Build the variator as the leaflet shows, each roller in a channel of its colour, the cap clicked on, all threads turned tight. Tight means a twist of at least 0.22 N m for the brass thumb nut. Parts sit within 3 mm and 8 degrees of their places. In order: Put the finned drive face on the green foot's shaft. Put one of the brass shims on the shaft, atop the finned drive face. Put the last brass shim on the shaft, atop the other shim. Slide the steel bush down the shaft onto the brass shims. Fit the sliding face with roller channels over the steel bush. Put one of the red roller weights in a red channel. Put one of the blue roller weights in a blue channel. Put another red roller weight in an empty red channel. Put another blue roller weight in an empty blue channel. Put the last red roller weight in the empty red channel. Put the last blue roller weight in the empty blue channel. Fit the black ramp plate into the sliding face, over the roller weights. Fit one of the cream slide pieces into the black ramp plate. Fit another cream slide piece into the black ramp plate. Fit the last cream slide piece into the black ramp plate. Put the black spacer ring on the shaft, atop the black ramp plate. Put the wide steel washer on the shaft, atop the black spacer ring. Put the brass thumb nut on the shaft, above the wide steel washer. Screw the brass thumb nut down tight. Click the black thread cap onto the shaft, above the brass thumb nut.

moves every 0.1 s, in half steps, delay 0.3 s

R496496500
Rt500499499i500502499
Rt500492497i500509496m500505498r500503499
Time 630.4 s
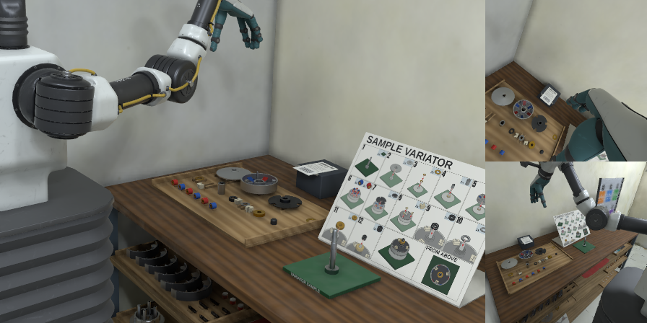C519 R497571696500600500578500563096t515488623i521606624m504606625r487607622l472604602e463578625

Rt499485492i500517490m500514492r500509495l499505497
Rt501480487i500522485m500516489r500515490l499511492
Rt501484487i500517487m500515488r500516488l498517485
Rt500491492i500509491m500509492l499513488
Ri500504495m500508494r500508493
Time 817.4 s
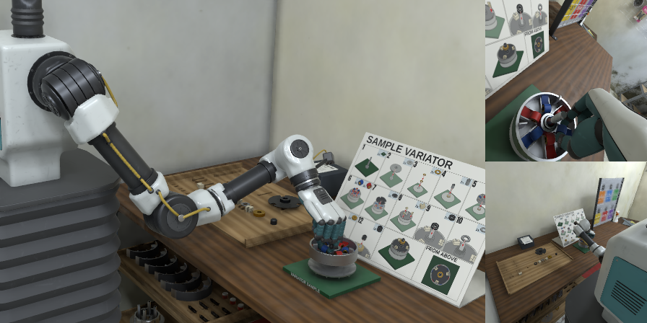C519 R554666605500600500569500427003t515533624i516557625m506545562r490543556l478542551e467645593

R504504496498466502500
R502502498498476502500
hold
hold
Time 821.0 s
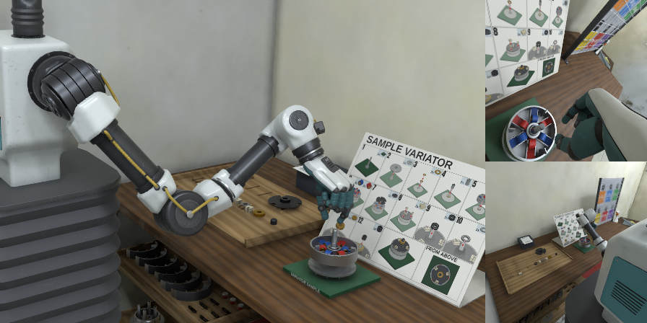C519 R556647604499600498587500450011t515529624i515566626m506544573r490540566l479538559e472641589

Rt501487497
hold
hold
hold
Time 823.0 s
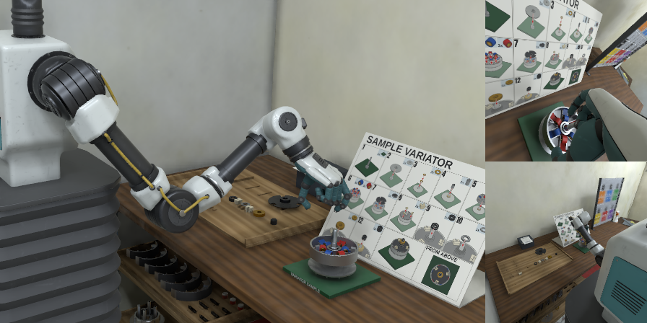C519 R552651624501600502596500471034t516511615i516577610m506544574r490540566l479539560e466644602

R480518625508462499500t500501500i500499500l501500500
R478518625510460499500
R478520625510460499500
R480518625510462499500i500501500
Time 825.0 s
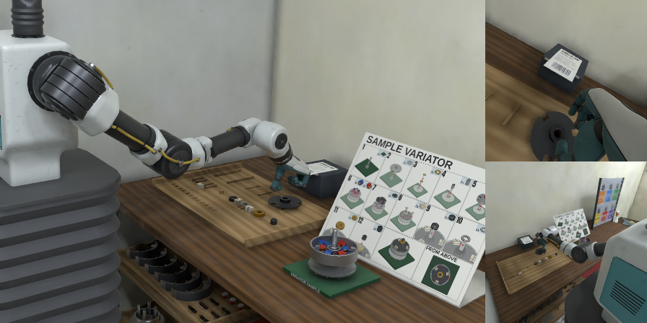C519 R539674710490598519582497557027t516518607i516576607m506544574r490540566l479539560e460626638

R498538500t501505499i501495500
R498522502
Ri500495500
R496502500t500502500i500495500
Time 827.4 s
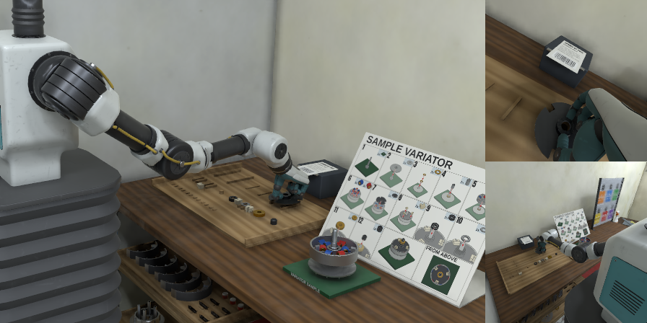C519 R539676707490598519582497557014t517526607i517566608m507545563r490541557l479541551e460628637

R523458369500504502500
R525460369500504502500
R523460369500506500500i501491496
R523460367
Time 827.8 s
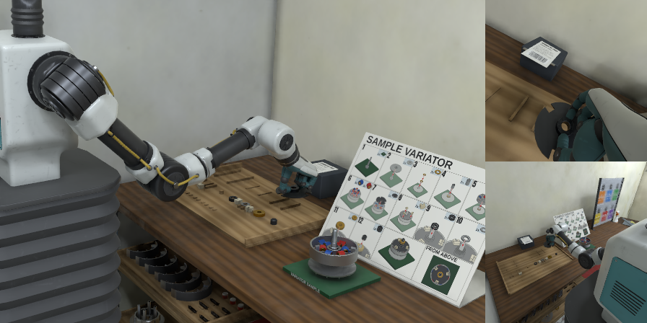C519 R543667687491598519584497554014t517526607i518566608m507545562r490543556l478542551e459636628

R523460367498504500500
R523458369500504502500
R523460369500506502500
R523460369
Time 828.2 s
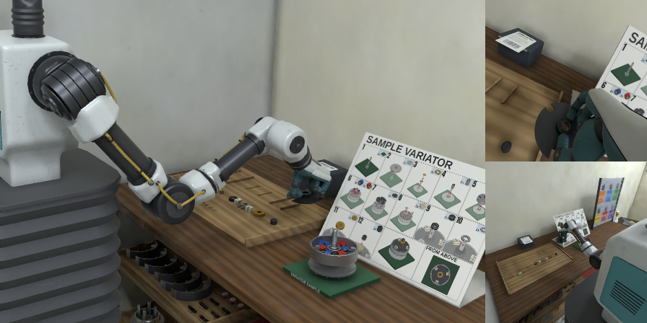C519 R548660661492598520586497552014t517526607i517566608m507545562r490543556l478542551e464643610

R523460367500504500500
R521462371500506500500
R520472377
R517484393500504500500
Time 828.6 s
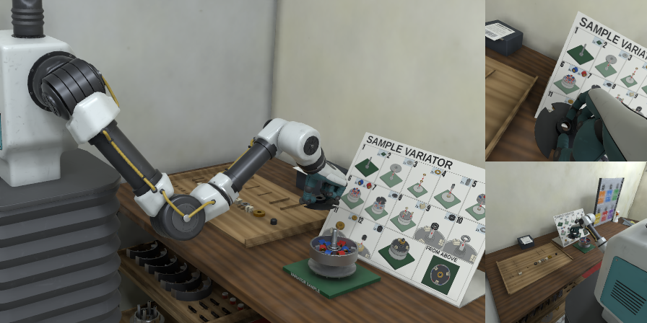C519 R554653636492598520587497549014t517526607i517566608m507545562r490543556l478542551e471642585

R511508427
R505526462500502500500
R501524488
hold
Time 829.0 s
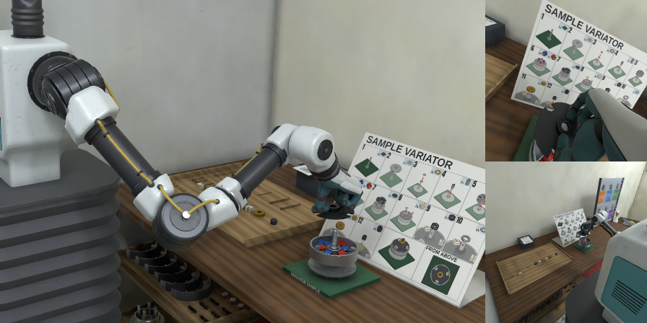C519 R558649612493598520589497546014t517526607i517566608m507545562r490543556l478542551e475633557

hold
hold
hold
R500508498500498500500
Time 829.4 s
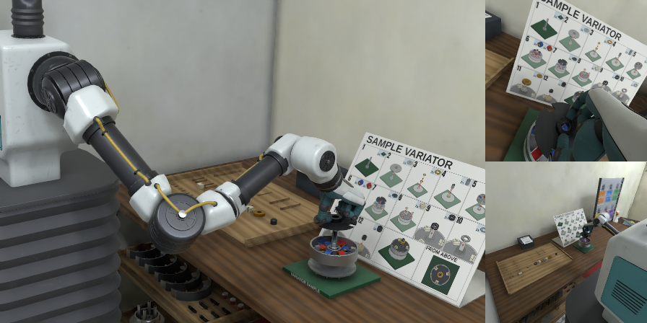C519 R559653610493598520589497546014t517526607i517566608m507545562r490543556l478542551e473631552

R502522496500496500500
R502528496500496500500
R500526498
R498528500
R498536502
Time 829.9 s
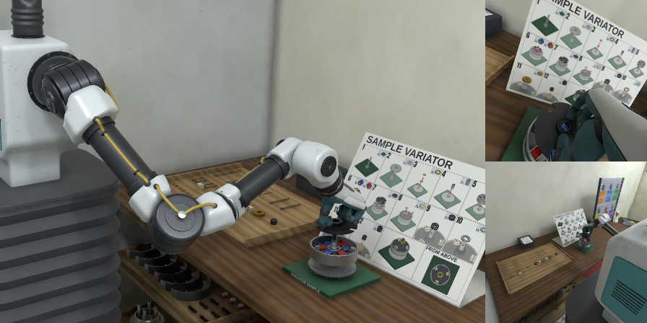C519 R559656609492598520588497547014t517526607i517566608m507545562r490543556l478542551e473631552

R498540502
R498538502
R498522500
Rt499506497i501492498
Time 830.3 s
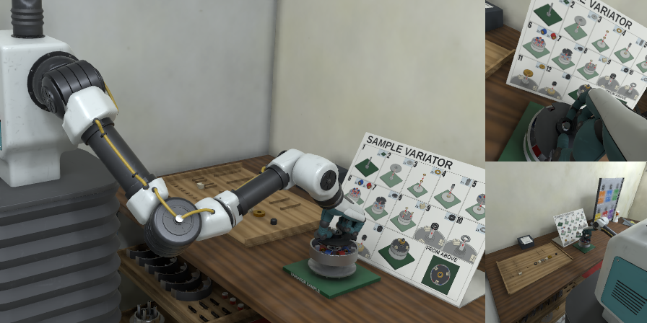C519 R560664609492598520588497548014t517526607i517566608m507545562r490543556l478542551e471634553

R500502502
hold
hold
Rt500503498i501496498
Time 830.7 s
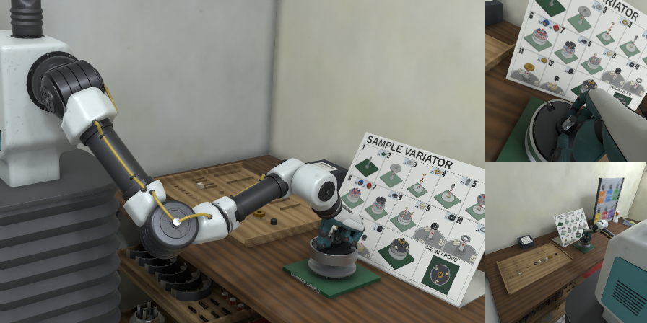C519 R559668609492598520588497548014t517526607i517565608m507545562r490543556l478542551e470636555

Rt501500500i500499500
Rt500498500i500502500
Rt499495501i499504500
Rt498493501i499508499m500499503r500499502l500499501
Rt499493500m500499506r500496503l501497503
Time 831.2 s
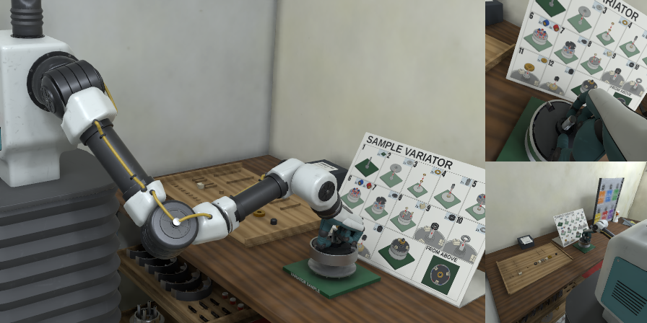C519 R559668609492598520588497548015t518526607i517566609m507545562r490543556l478542551e470636554

Ri500503499r500499505l501498505
Rt499497499m500500506r500499504
Rt500498499i500499500m500500506r500501505l500500502
Rt501499499l500500503
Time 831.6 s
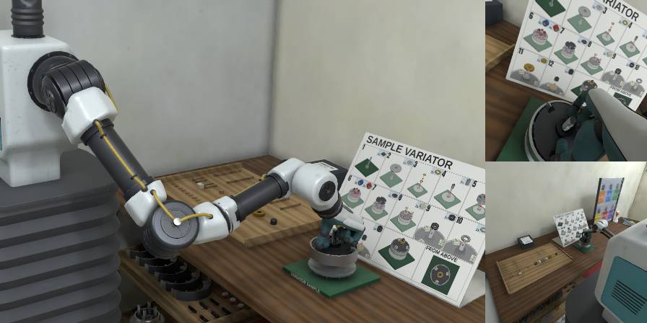C519 R560668609492598520588497548025t516519607i516574608m507544567r490540558l479539553e470636555

Rt501500499r500500503
Rt501500499m500500501l500500503
R498496502r500499502
Rt501500500
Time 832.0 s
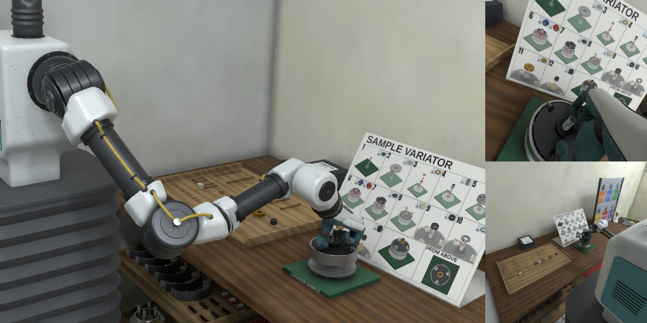C519 R560668609492598520588497548026t517517606i516573608m507544573r490541564l479539557e470636555

hold
R498492502
R495476508t500501500
R491462517496500498500
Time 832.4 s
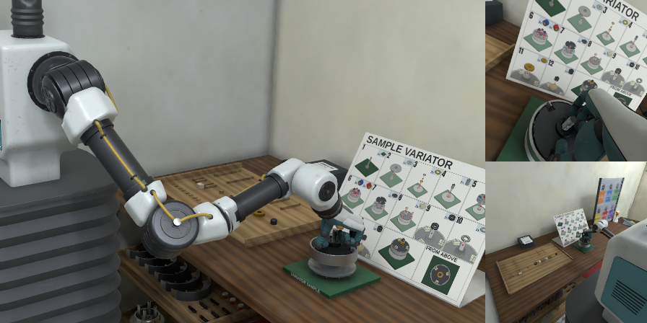C519 R560668609492598520588497548025t517518606i516573608m507544574r490540566l478539559e470636555

R481466549490500493500t499502500
R468482584485502491500t499504500i500497500
R456500615479502491500t500504500
R453504627477502488500
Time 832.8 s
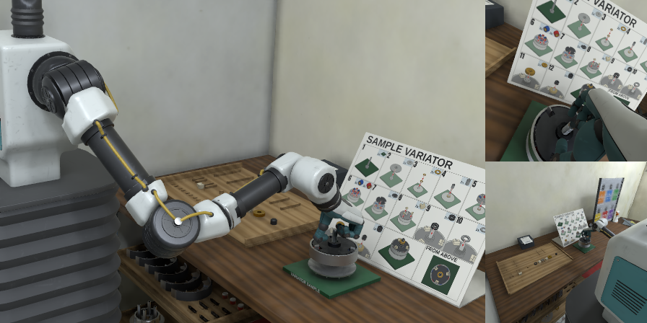C519 R559664610493598518588497548024t517519606i516573608m507544574r490540566l478539559e470635555

R453508627475502488500t500501500
R454508621477504488500t500503499i501496498m500500498r500500498l501500499
R461506602479502491500t499500500i500498499m500499500r499500500l501500500
R471502574485502491500t500503499i501495499m500500499r500500499l500500499
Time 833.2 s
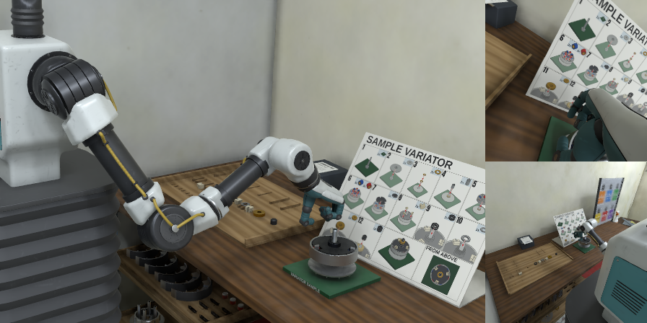C519 R551664631500600505588497547019t517523606i517570608m507544574r490540566l478539559e466646580

R483500539t500500501i499502501m500500501r500500501l500500501
R491498515496500498500
hold
Ri500501500
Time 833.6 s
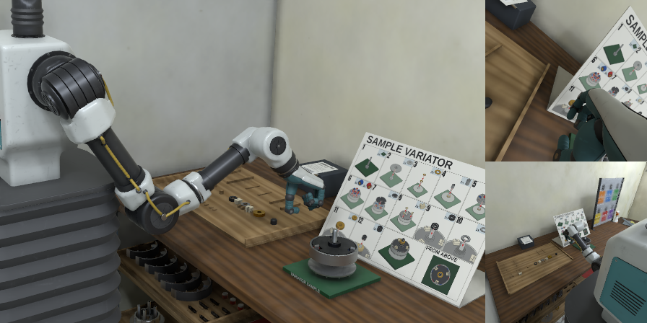C519 R545665649507599493589497546015t517525606i518566606m507544573r490540565l479539559e455648608

hold
B499500504
B497501516
B493502533
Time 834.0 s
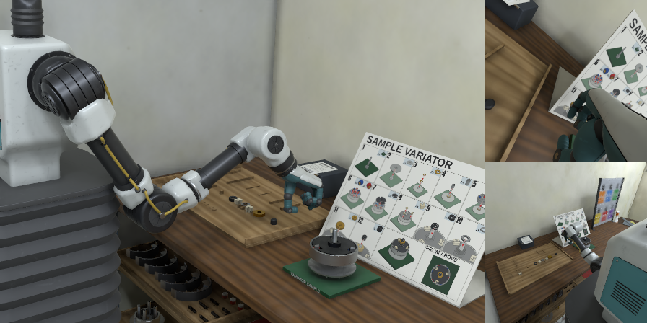C519 R545665650507599492589497546017t517525607i517569607m507544574r490540566l479539560e454648610

R496496500 B490503548
B488504559
B487504565
B486504567
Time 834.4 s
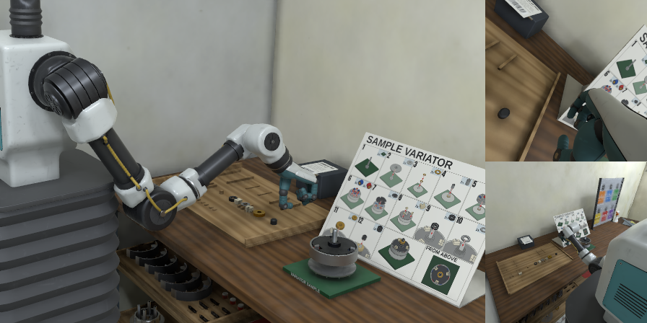C519 R541666659508599492586498552017t517525607i517569607m507544574r490540566l479539560e453648613

B487503562
B489503552
B492502539
B496501522
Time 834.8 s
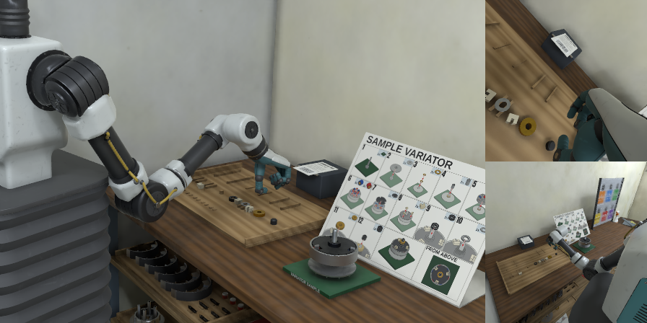C519 R524665685509599494574497567017t517525607i517569607m507544574r490540566l479539560e448648623

hold
hold
hold
hold
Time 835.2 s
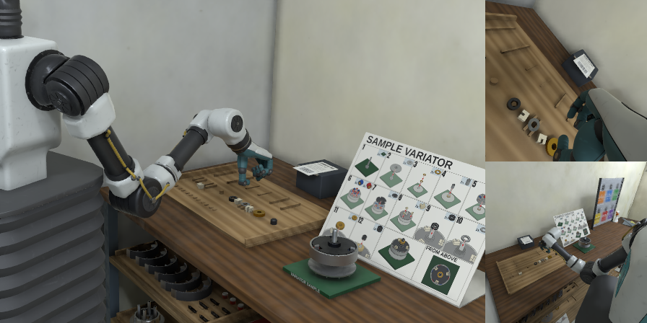C519 R515665697510599495567497574017t517525607i517569607m507544574r490540566l479539560e444648628

hold
R479498517496502496500
R463500538493502491500
R453506551491502489500
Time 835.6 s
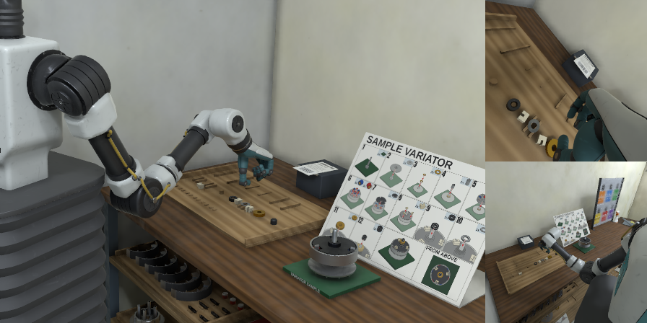C519 R515665697510599495567497574017t517525607i517569607m507544574r490540566l479539560e444648628

R453514547491502489500
R468532530493502491500
R485544513
R496534502
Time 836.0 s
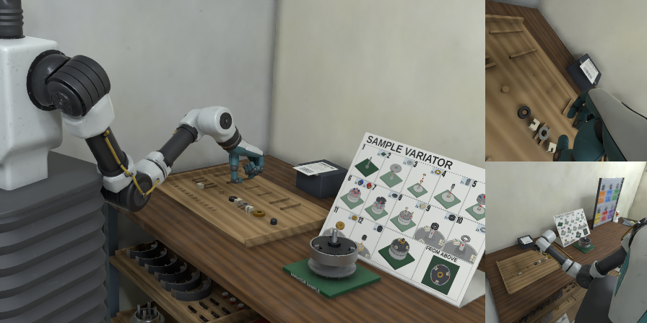C519 R509667703514598490568498573017t517525607i517569607m507544574r490540566l479539560e437647634

hold
hold
R496498500
hold
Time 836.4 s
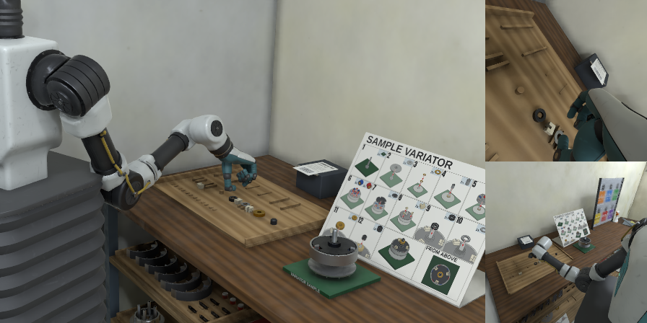C519 R506674706517598487569497573017t517525607i517569607m507544574r490540566l479539560e432646636

R498508500
R498524500
R498540500
R498546500
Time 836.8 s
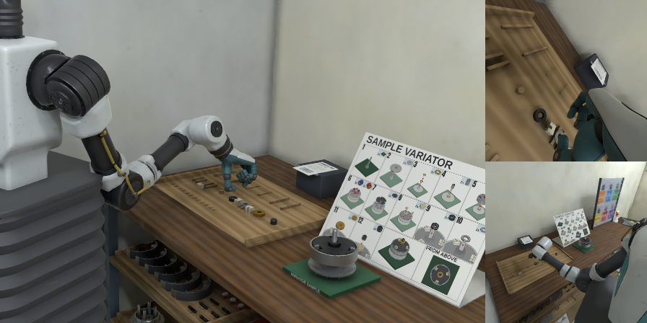C519 R506674706517598488569497573017t517525607i517569607m507544574r490540566l479539560e432647636

R500536500t501505500i501495501
R498522500
R498508500i500495500
Ri500495500
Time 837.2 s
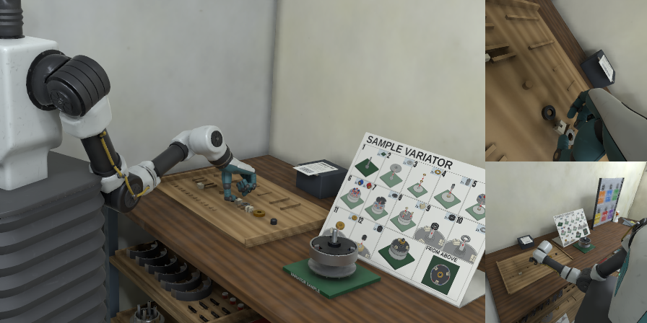C519 R506682706517598487569498573017t517525607i517569607m507544574r490540566l479539560e432647635

Rt500501500i500495500
Rt500502500i501495500
Rt500503500
Rt500501499i500498499
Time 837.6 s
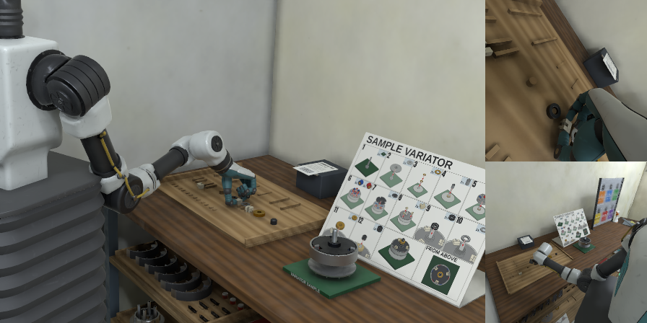C519 R506684707517598487569497573008t518530607i518562608m507544574r490540566l479539560e432648634

Rt500503497i500496497m500500498r500500498l500500498
Rt501505497i501494496m500500497r500500497l501500497
Rm500500497r500500497
Rt500505498i501492497m500500497r500500497l501501497
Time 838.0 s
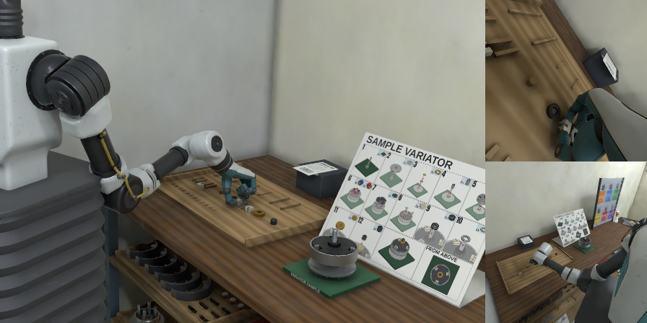C519 R506684707517598487569497573007t517530607i518560608m507544574r490540566l479539560e432648634

Rm500500497r500500497
Rm500500497r500500497l500500498
Rm500500497r500500497l500500498
hold
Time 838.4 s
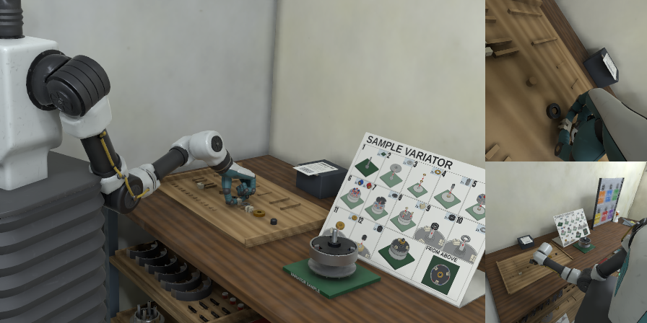C519 R506684707517598487569497573005t518532606i518560608m507544570r490540562l479540556e432648634

Rm500500497r500501497l500501498
R498494498
R501478492500502500500
R509460481500506500500m500501498r499501499l500501499
R527450452500514500500
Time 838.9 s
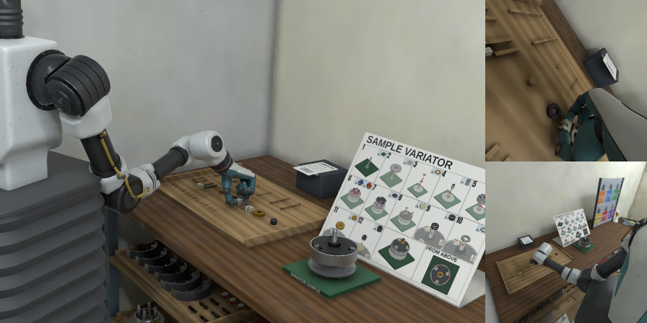C519 R506684707517598487569497573005t518532606i518560609m507544566r490540558l479540553e432648634

R545450421500522500500
R557458398500526500500r500502499
R561462392500528500500
R564466388500530500500
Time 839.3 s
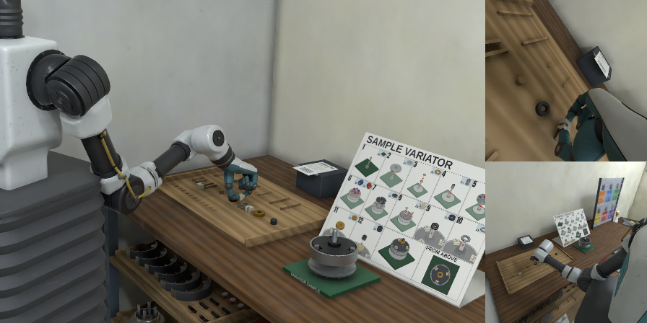C519 R509679702517598487572497570005t518532606i518560609m507545563r490541557l478541552e433648633

R563466390500530500500
R563466390498530500500
R564464388498530500500
R564466388498532500500
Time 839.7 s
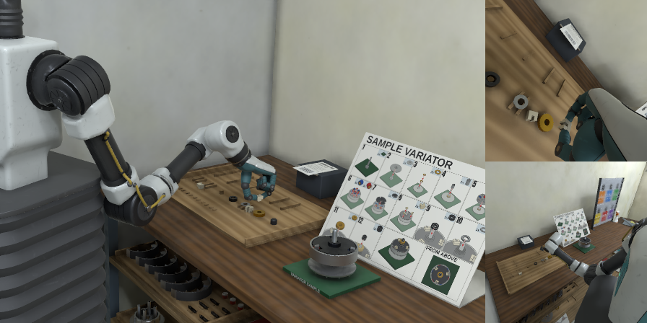C519 R523671679513598484585497553005t518532606i518560609m507545563r490543556l478542551e446652617

R564466388500530500500
R563466390500530500500
R564464388500530500500
R563466390498530500500
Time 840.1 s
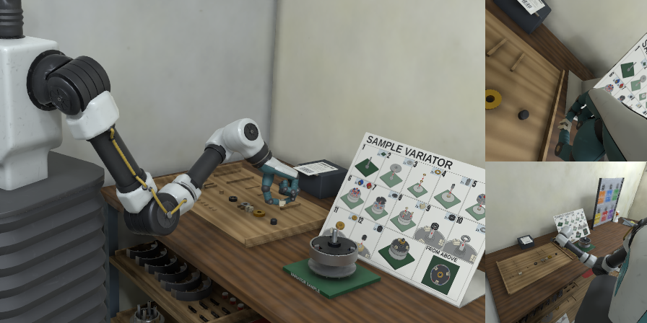C519 R534666660510598482593497537005t518532606i518560609m507545563r490543556l478542551e457650605

R563466390498530500500
R559476394500530500500
R553488403500526500500
R534512434500518500500
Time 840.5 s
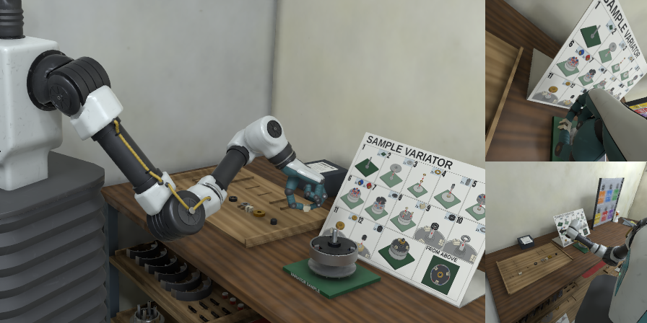C519 R549659635505598480599497514005t518532606i518560609m507545563r490543556l478542551e475639581

R518528465
R505524490
hold
hold
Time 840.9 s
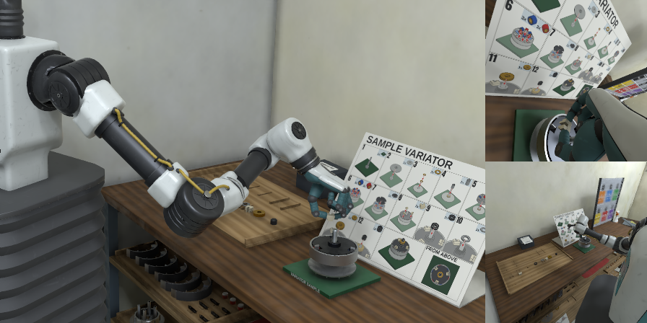C519 R558658619502598479600498499005t518532606i518560609m507545563r490543556l478542551e480630570

hold
hold
hold
hold
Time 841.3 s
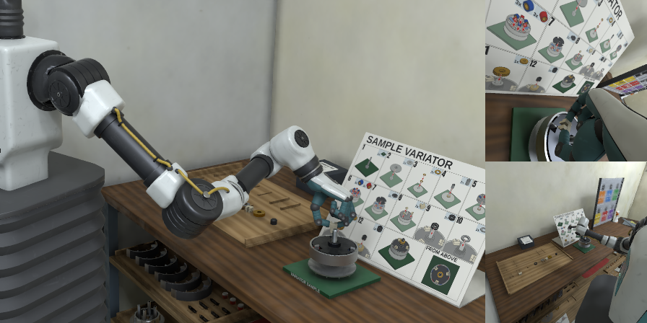C519 R559662618502598479600498499005t518532606i518560609m507545563r490543556l478542551e479631569

R500498502
hold
Ri502492495l500500499
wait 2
R498500500500506498500
R500506498500510500500
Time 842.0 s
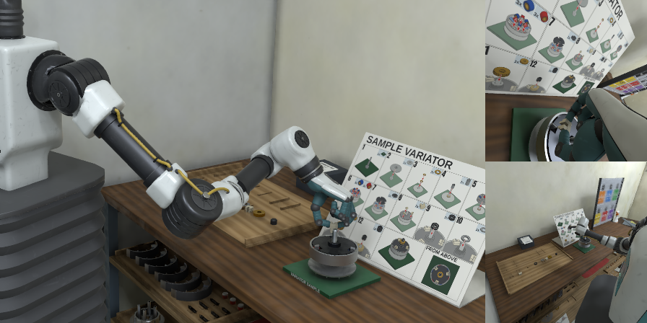C519 R560662618502598479600498499005t518532606i518560608m507545563r490543556l478542551e479631570

R500510498
R500512500
R498512500
R498512500
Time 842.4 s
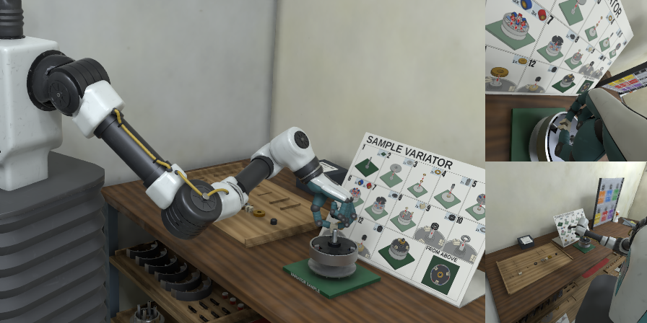C519 R560663618501598479600498495005t518532606i519560608m507545563r490543556l478542551e479632572

R498508502500500498500
R498506504
R498504504
R498506502
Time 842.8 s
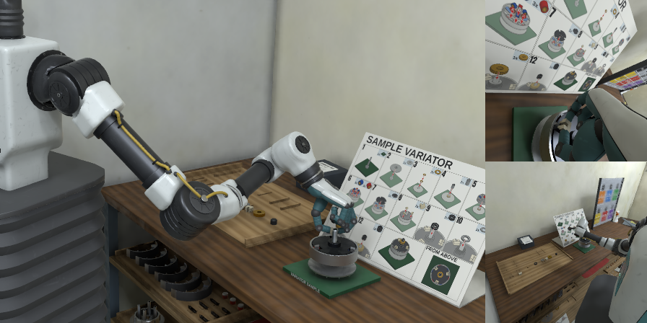C519 R560666617501598479600498494005t518532606i519560608m507545563r490543556l478542551e478633572

hold
hold
hold
R490496499500478500500
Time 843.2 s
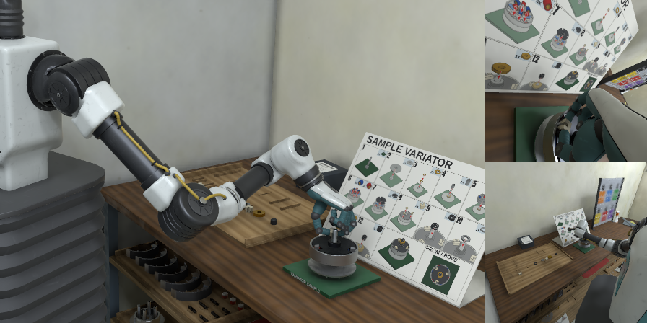C519 R560667618502598479600497494005t518532606i519560608m507545563r490543556l478542551e477634573

R484496499500458500500
R484496499500464500500
R490496501500484500500
hold
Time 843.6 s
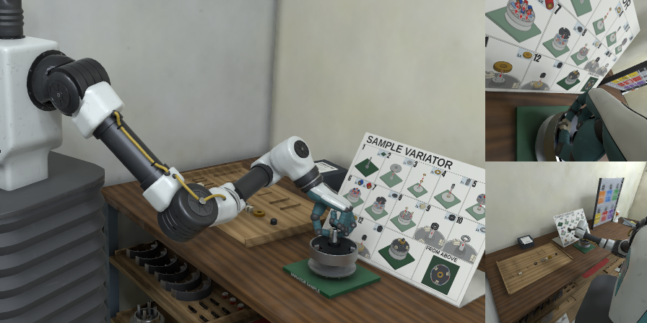C519 R560668618503598480600497498005t518532606i519560608m507545563r490543556l478542551e477634571

hold
R498498502
Rt500502500i500496498
R498496500t501500500i500499500
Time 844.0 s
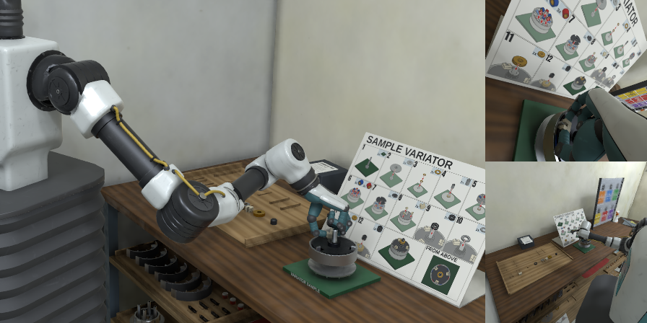C519 R558668618506598480599497514005t518532606i519560608m507545563r490543556l478542551e478629563

Rt500498500i500502500
Rt500496500i500504500
Rt499493500i500508499m500499503r500499502l500499501
Ri499507499m500499507r500500504l501498505
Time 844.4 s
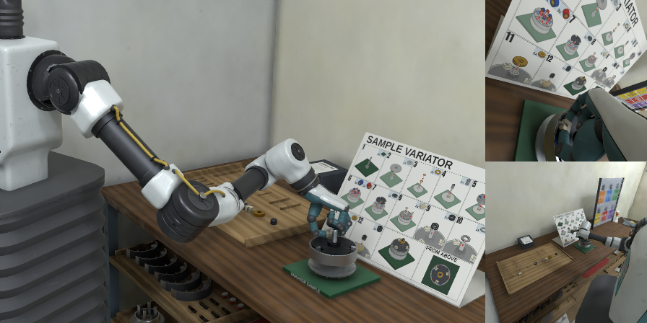C519 R558668618506598480599497514006t519531607i518561609m507545563r490543556l478542551e478629563

Rt499498500i499503500m500498507r500499504l501499504
Ri499500500m500500506r500497504l501498504
Rm500500504r500497504l500499504
Rm499500503r500499505
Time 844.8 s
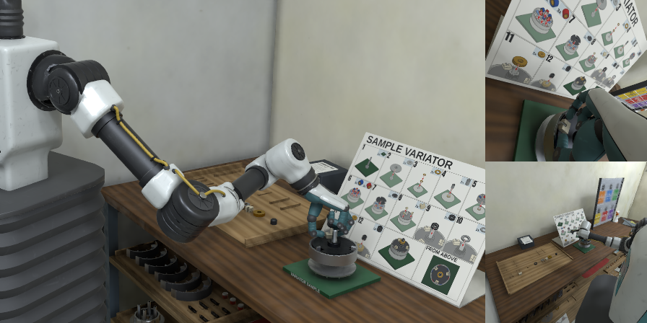C519 R558668618506598480599497514016t518525607i518568608m507544566r490543558l478540552e478629563

Rl500501503
Rm500500501r500500502l501500502
Rr500500501
hold
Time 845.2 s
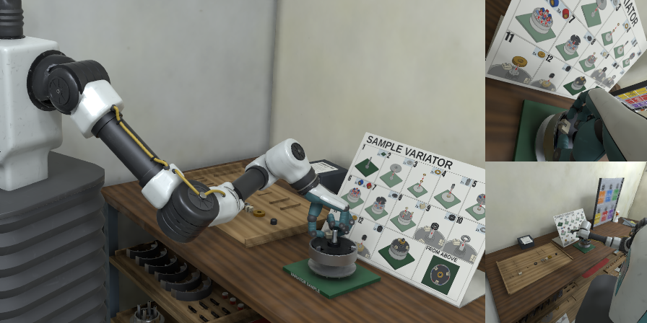C519 R558668618506598480599497514015t517525607i517568608m506543573r490540564l478539558e478629563

hold
R493480508500496500500
R485466517500492500500
R469464544502480500500
R451478569504468502500
R438488590504456502500
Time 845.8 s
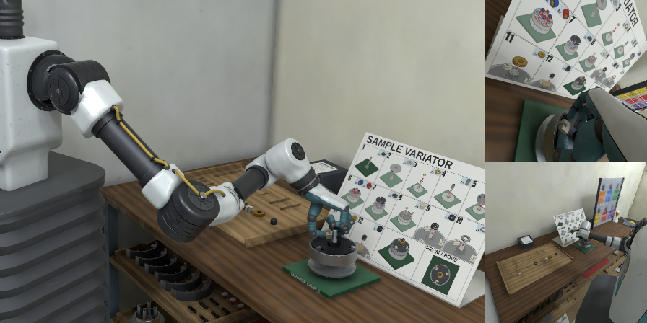C519 R558667618506598480599497515015t517526607i517568608m506543574r490540566l479539560e478629562

R434494596504452500500
R433498602506452502500
R433502602506452502500
R433502600504452502500
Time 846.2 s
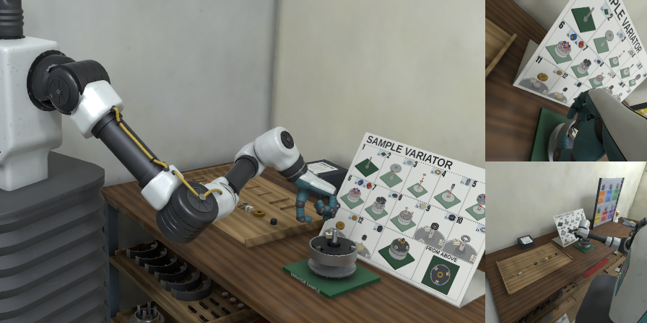C519 R550662630509598483594498534015t517526607i517568608m506543574r490540566l479539560e477631565

R431502600504452502500
R431500600504452504500
R431500600504452504500
R433502600504452504500
